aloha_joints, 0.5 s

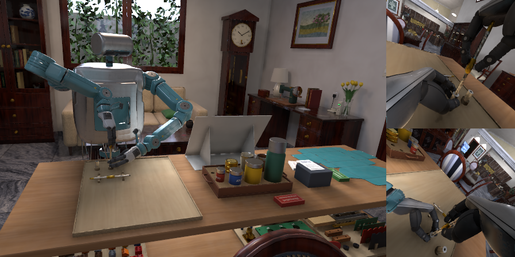R joints 121 22 -121 123 58 -70 113, 456 -72 964, 0 0 -100, 100 -3 0, 14, tips 15 32 124, 24 61 126, 7 61 125. L joints 69 29 -101 90 48 4 89, 457 -71 864, -31 -85 -42, -94 34 0, 10, tips 16 -34 124, 25 -58 125, 6 -59 125. Torso joints 297. Base. Camera 1665 -282 1391, -85 44 -28, 45 89 6
[1.201, 0.504, -1.767, 1.563, 0.839, 0.076, 1.548, 0.10, 0.016, -0.034, 0.124, 0.025, -0.058, 0.125, 0.006, -0.059, 0.125, 2.104, 0.375, -2.115, 2.153, 1.007, -1.222, 1.975, 0.14, 0.015, 0.032, 0.124, 0.024, 0.061, 0.126, 0.007, 0.061, 0.125, 0.297, 0.000, 0.000, 0.000]

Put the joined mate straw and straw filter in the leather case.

[1.201, 0.503, -1.767, 1.564, 0.839, 0.076, 1.548, 0.00, 0.017, -0.052, 0.117, 0.023, -0.049, 0.122, 0.006, -0.050, 0.121, 2.104, 0.375, -2.115, 2.153, 1.007, -1.223, 1.976, 0.00, 0.015, 0.038, 0.124, 0.024, 0.054, 0.125, 0.007, 0.055, 0.125, 0.297, 0.000, 0.000, 0.000]
